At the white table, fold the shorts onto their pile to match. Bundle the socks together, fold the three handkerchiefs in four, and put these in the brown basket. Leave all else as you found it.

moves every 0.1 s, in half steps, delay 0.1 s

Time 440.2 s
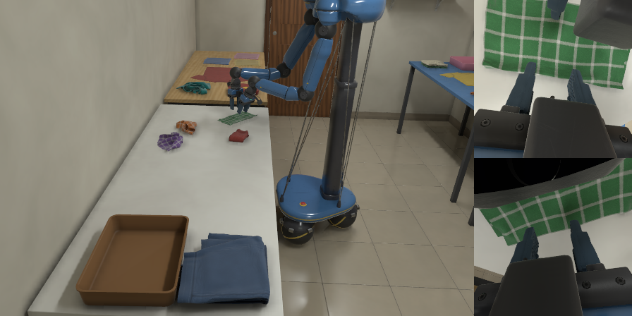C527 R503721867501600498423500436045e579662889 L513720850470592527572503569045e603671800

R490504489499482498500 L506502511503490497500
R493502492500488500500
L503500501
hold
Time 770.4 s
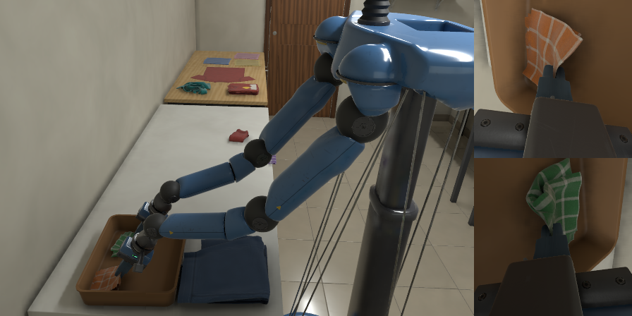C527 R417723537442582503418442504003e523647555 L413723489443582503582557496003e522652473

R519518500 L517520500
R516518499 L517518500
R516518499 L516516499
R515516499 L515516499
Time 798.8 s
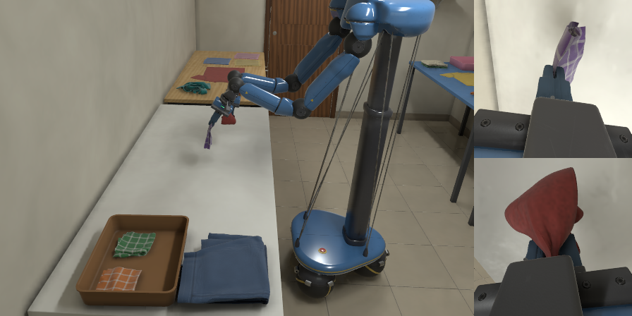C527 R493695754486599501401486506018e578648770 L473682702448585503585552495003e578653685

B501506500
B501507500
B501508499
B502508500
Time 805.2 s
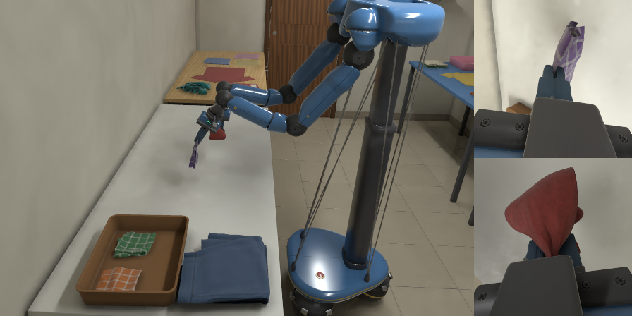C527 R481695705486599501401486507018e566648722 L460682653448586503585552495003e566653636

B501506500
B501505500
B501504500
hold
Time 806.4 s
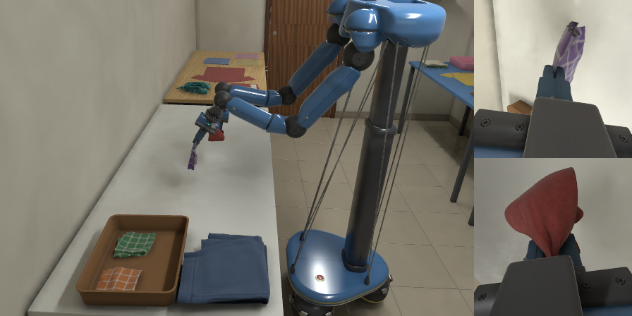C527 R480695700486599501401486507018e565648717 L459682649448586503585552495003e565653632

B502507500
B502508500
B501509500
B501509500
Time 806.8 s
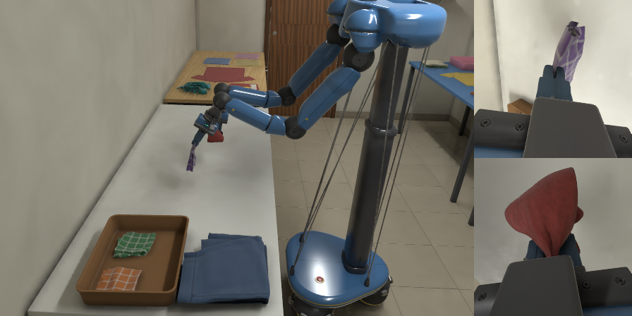C527 R479695697486599501401486507018e564648714 L458682645448586503585552495003e564653629

B502509500
B502510500
B502511500
B502510500
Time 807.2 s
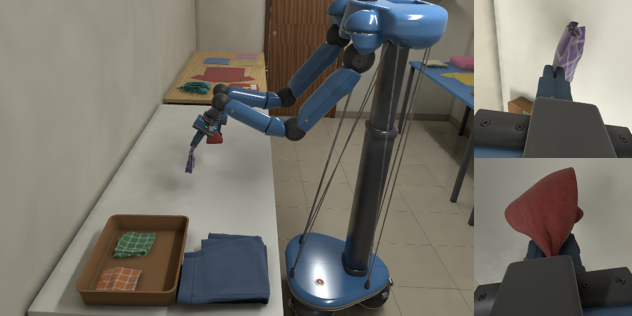C527 R478695693486599501401486507018e563648709 L457682641448586503585552495003e563653624

B502510500
B502510500
B502510500
B502509500
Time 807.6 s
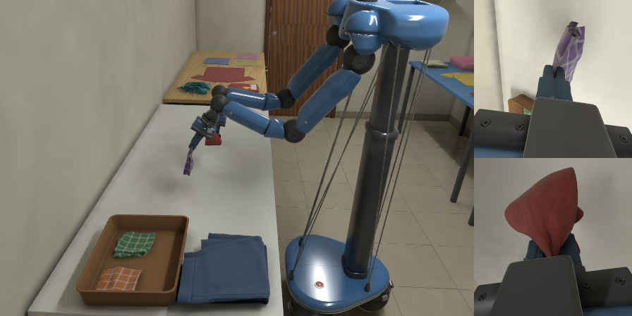C527 R477695688486599501401486507018e562648705 L456682637448586503585552495003e562653620

B501508500
B501507500
B501506500
B502506499
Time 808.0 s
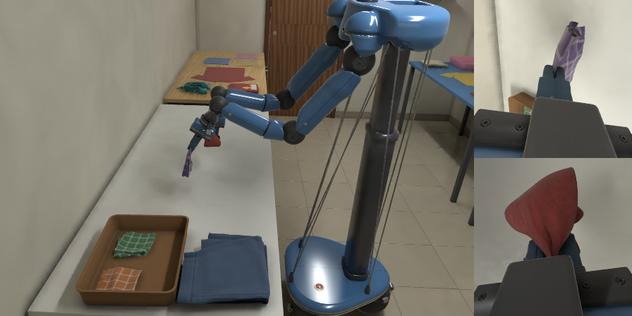C527 R476695685486599501401486507018e561648701 L455682633448586503585552495003e561653616

B501505499
B501504500
hold
B500501500
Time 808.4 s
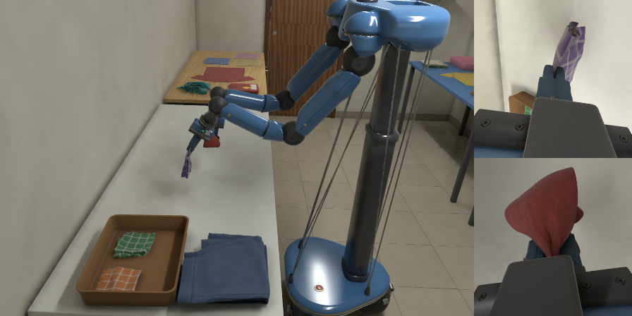C527 R475695683486599501401486507018e561648699 L454682631448586503585552494003e560653614

hold
B500501500
B501502500
B501504500
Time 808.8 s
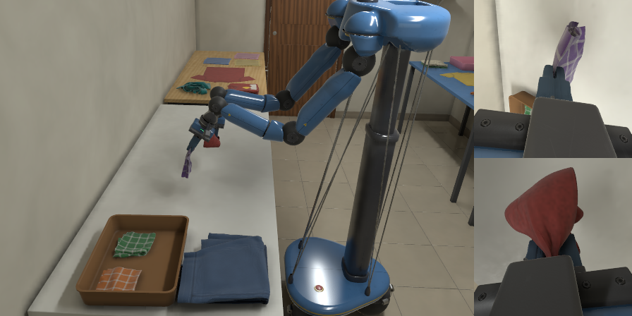C527 R475695683486599501401486507018e561648699 L454682631448586503585552494003e560653614

B501505500
B501506500
B501506500
B501507500
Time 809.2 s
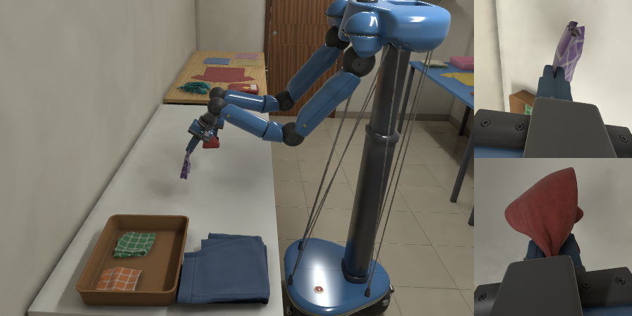C527 R474695680487599501401486507018e560648697 L454682629448586503585552494003e560653612

B501508500
B502509500
B502509500
B502510500
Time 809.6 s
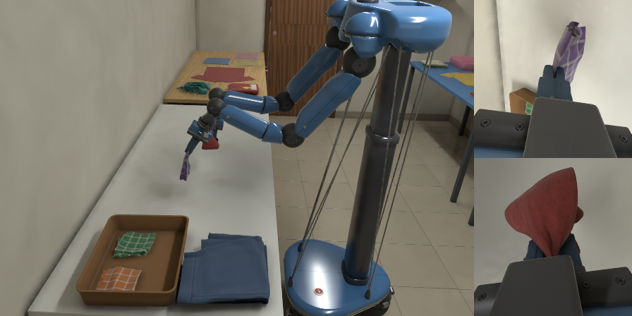C527 R474695677486599501401486507018e559648693 L453682625448586503585552494003e559653608

B502510500
B502510500
B502510500
B502510500
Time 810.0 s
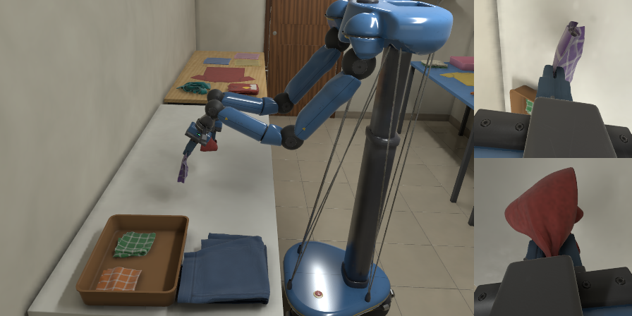C527 R473695672486599501401486507018e558648689 L452682621448586503585552494003e558653604

B502510500
B502509500
B502509500
B501508500
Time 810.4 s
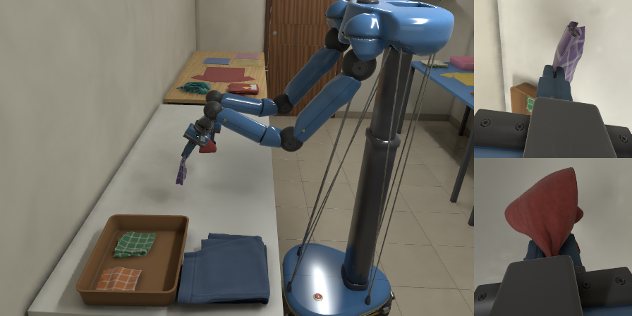C527 R471695668486599501401486507018e557648685 L451682617448586503585552494003e557653600

B501508500
B501507500
B501506500
B501504500
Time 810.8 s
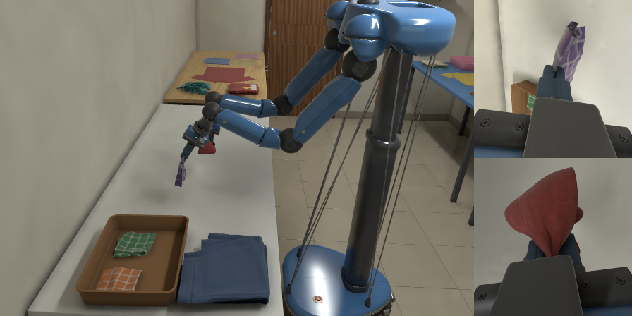C527 R471695665486599501401486507018e556648681 L450682613448586503585552494003e556653596

B501503500
B501502500
B500502500
hold
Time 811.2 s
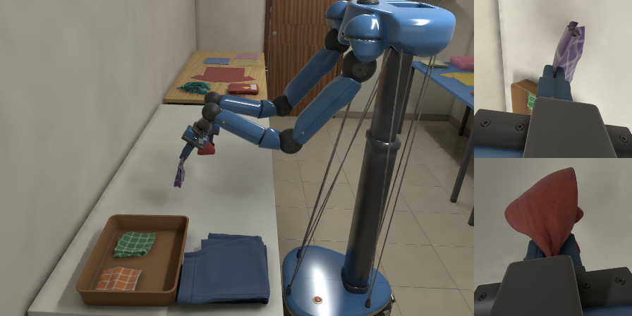C527 R470695664486599501401486507018e556648680 L449682612448586503585552494003e555653595

hold
B501502500
B501504500
R500500500 B501505500
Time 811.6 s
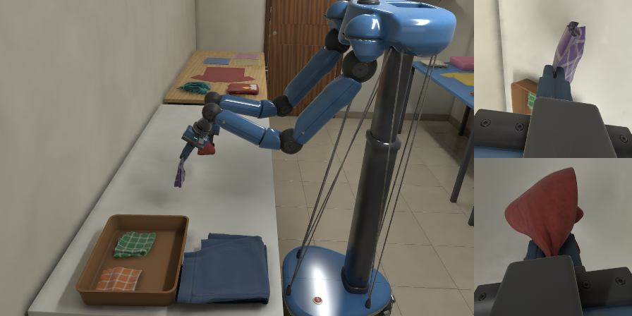C527 R470695663486599501401486507018e555648679 L449681612448585503585552494003e555653594

B501505500
B501506500
B501507500
B502508500
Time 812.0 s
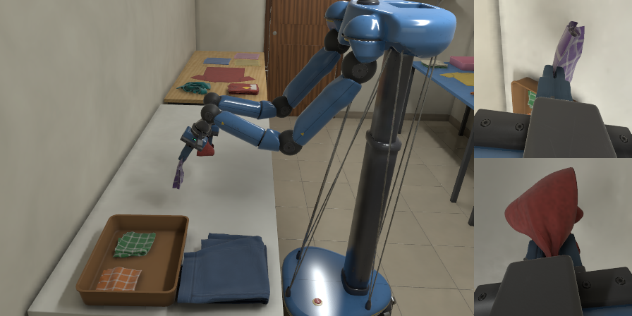C527 R470695660487599501401486507018e555648677 L449682609448586503585552494003e555653592

B502509500
B502510500
B502510500
B502510500
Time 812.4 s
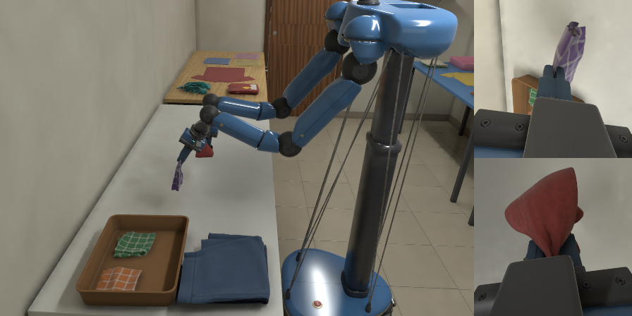C527 R468695656486599501401486507018e554648673 L448682605448586503585552494003e554653588

B502510500
B502510500
B502510500
B501510500
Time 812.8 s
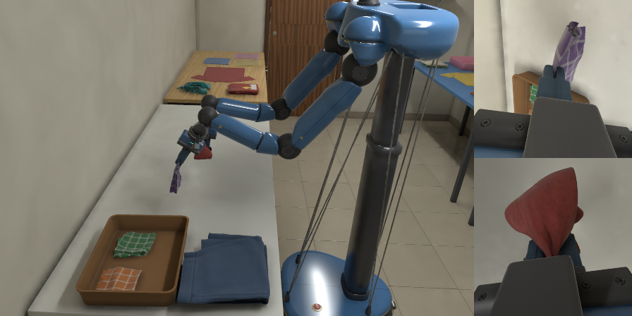C527 R467695652486599501401486507018e553648669 L446682601448586503585552494003e552653584

B501509500
B502508500
B502508500
B502508499
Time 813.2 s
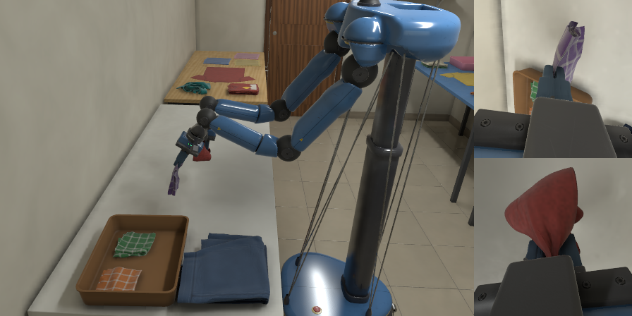C527 R466695648486599501401486507018e552648665 L446682596448586503585552494003e552653580

B501507499
B501505500
B501504501
B501504500
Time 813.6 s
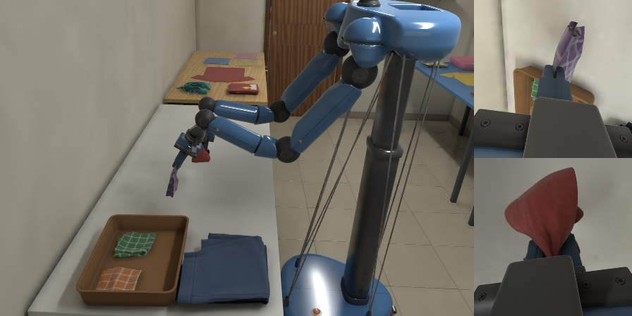C527 R466695645487599501401486507018e551648662 L445682594448586503585552494003e551653577

hold
hold
B500500500
B500502500
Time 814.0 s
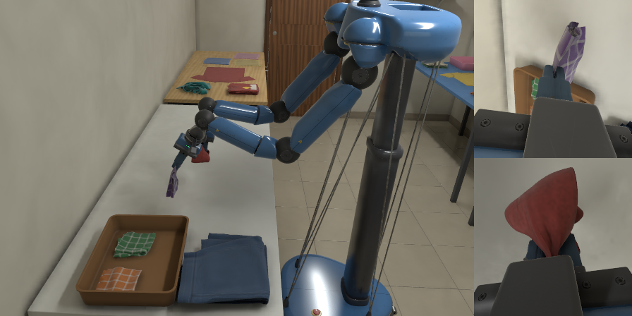C527 R465695645486599501401486507018e551648661 L444682593448586503585552494003e550653576

B500503500
B501504500
B501505500
B501506500
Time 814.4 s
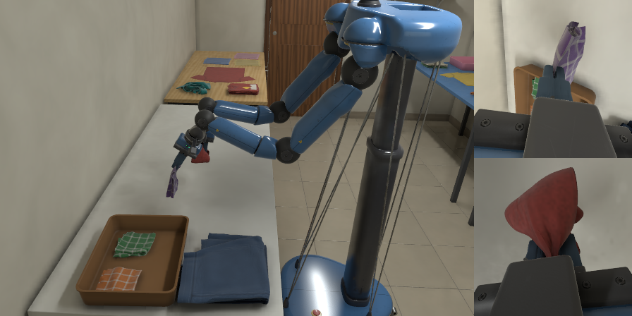C527 R465695644486599501401486507018e551648660 L444682592448586503585552494003e550653575

B501507500
B502508500
B502508500
B502509500
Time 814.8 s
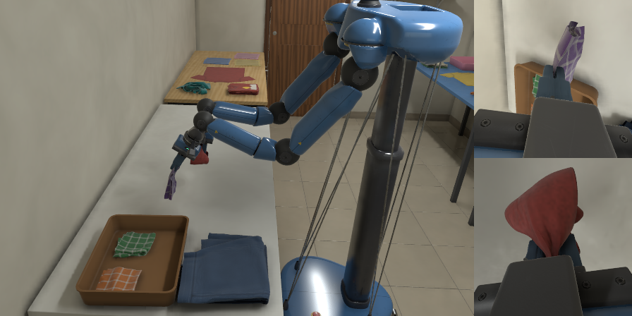C527 R464695640486599501401486507018e550648657 L443682589448586503585552494003e549653572

B502510500
B502510500
B502510500
B502510500
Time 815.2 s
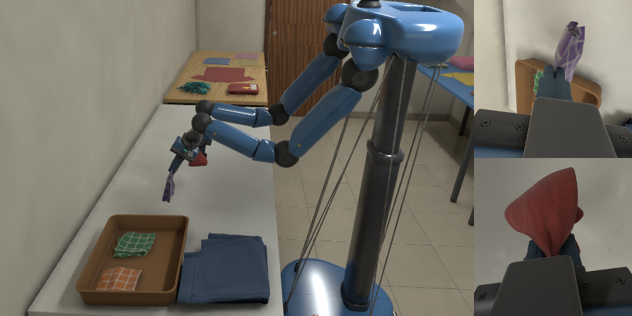C527 R463695636486599501401486507018e549648653 L442682585448586503585552494003e548653567

B502510500
B501510500
B501509500
B502508500
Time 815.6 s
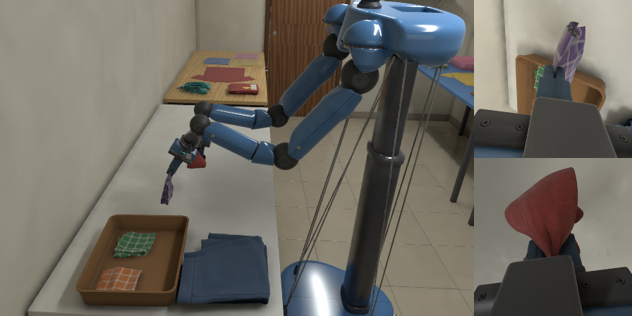C527 R462695632487599501401486507018e548648648 L441682580448586503585552494003e547653563

B502508500
B501507500
B501506500
B501505500
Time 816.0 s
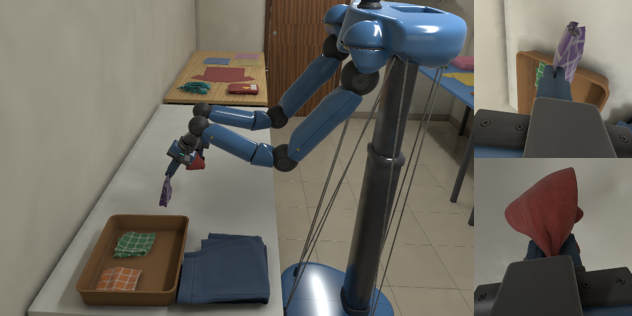C527 R461695628487599501401486507018e547648645 L440682577448586503585552494003e546653560

B501504500
B501503500
hold
hold
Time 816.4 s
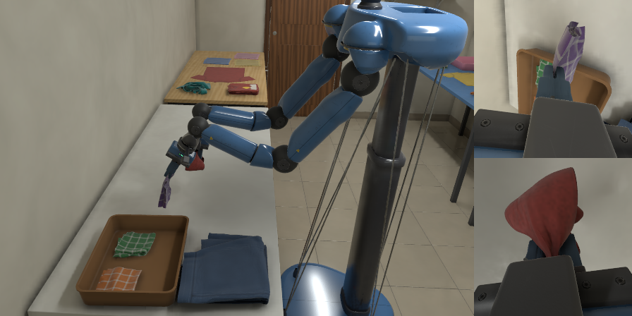C527 R461695627486599501401486507018e546648643 L440682575448586503585552494003e546653558

B500501500
hold
B500502500
B500503500
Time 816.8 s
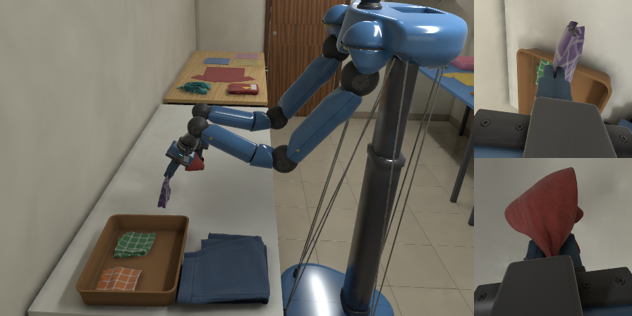C527 R461695627486599501401486507018e546648642 L440682575448586503585552494003e546653557

B501504500
B501505500
B501506500
B501506500
